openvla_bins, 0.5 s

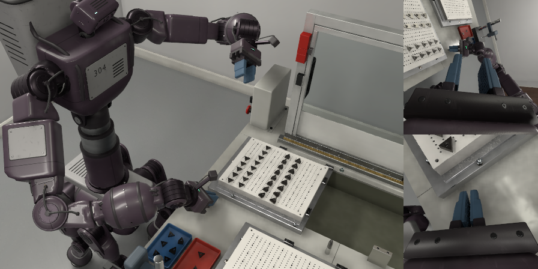R 31 209 1298, 65 20 73, 53 56 -63, 4. L 134 -183 1247, -9 92 -38, -72 -32 -61, 30. Camera 1022, 0 -75 -66

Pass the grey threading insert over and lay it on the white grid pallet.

128 122 122 128 128 128 1 126 138 125 131 123 135 82
